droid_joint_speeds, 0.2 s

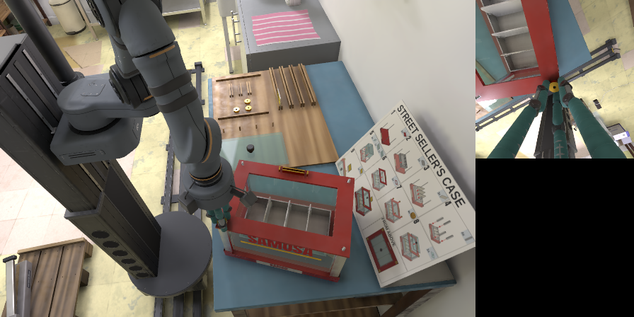R joints 11 49 28 128 -7 29 101, 360 -281 202, 0 1 -100, 19 -98 -1, 22. Torso joints 880. Base. Camera 439 -643 875, -3 63 -77, 99 -9 -10

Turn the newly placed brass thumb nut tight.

[-0.28, 0.35, 0.10, -0.22, -0.12, 0.19, 2.19, 1.00, 0.000, 0.000, 0.000, 0.00]
